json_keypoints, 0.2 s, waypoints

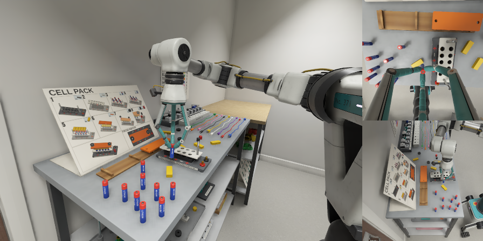R 485 -73 97, 0 0 -100, -60 -80 0, 9, tips 0 -9 199, 10 6 199, -10 6 199. Base. Camera 278 393 325, 35 -90 -27, -93 -37 5
{"arm": {"points": [485.2, -73.2, 216.7, 493.8, -61.8, 96.7, 476.6, -84.7, 96.7], "thumb": [0.0, -9.5, 198.7], "index": [9.7, 5.5, 198.9], "middle": [-10.1, 5.8, 199.1]}, "base": [0.0, 0.0, 0.000]}

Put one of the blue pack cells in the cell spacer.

{"arm": {"points": [500.3, -146.2, 223.5, 506.8, -138.9, 103.5, 494.8, -154.8, 103.5], "thumb": [0.0, 2.5, 194.7], "index": [-6.2, -3.5, 192.1], "middle": [6.9, -3.9, 191.3]}, "base": [0.0, 0.3, 0.000]}
